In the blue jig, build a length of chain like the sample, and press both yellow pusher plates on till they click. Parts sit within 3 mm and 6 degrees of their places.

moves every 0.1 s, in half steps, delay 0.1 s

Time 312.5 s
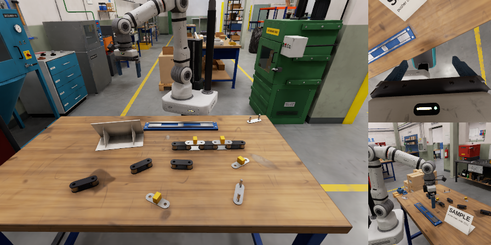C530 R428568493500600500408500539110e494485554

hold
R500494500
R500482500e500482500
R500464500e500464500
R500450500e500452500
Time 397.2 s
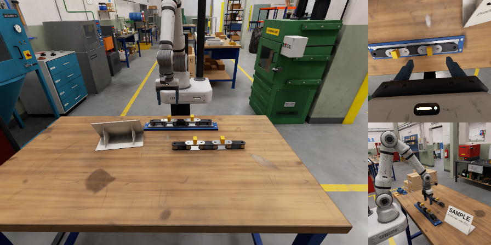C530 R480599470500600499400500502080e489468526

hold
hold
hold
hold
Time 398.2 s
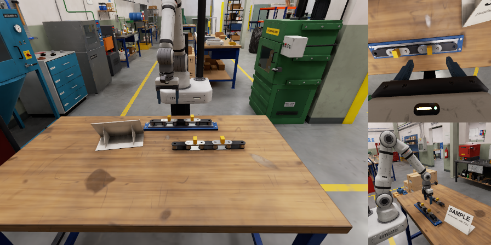C530 R480598470500600500400500502080e489468527

done
